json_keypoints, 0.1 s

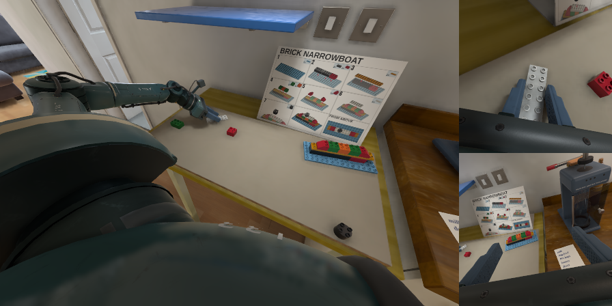R 346 -274 388, 87 33 -38, 34 -94 -5, 110. L 498 488 27, 64 -42 -65, -55 -84 0, 30. Base. Head 41 47. Camera 89 53 422, 51 45 -73, 66 -75 0
{"right": {"points": [242.4, -313.2, 432.6, 324.5, -212.6, 390.8, 368.2, -334.9, 384.3]}, "left": {"points": [422.1, 538.4, 105.3, 484.5, 467.1, 27.5, 512.2, 509.2, 27.5]}, "base": [0.0, 0.0, 0.000], "head": [0.719, 0.818]}

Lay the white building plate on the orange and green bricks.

{"left": {"points": [422.5, 537.9, 111.9, 493.0, 479.0, 34.0, 504.5, 496.4, 34.0]}, "base": [-0.1, 0.1, 0.000], "head": [0.716, 0.818]}
